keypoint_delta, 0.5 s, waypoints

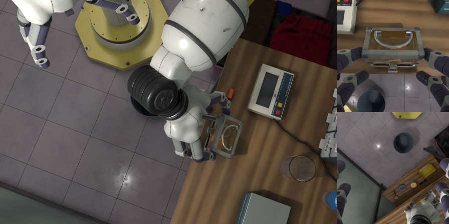R -201 626 313, 0 100 0, 88 0 47, 202, tips 29 -117 235, 29 116 235, -29 116 235, -29 -116 235. L 129 896 103, 49 85 -17, -33 0 -94, 119, tips 29 73 235, 29 -72 234, -29 -70 235, -29 70 235. Camera 959, 0 98 18, 100 0 0

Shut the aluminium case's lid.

R500500500 L496519501494506518485507490t500498500i500503500r500500500
